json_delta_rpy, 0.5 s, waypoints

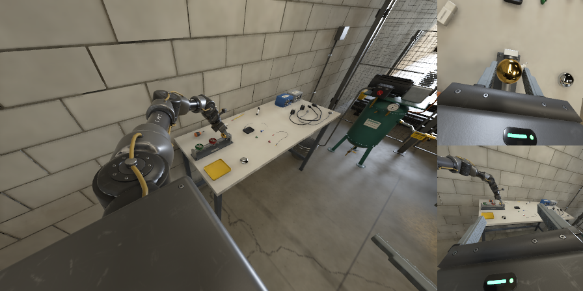R 415 -43 406, 31 95 -7, 88 -26 40, 110. L 588 680 88, 50 -4 -86, -7 -100 0, 54. Camera 99 69 661, 44 61 -66, 81 -58 0

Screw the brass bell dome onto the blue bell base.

{"right": {"position": {"x": -0.2, "y": -0.1, "z": 0.1}}, "left": {"position": {"x": 0.3, "y": -0.5, "z": -0.2}, "rotation": {"roll": 0.1, "pitch": 0.3, "yaw": -16.2}, "grip": 0.42}}
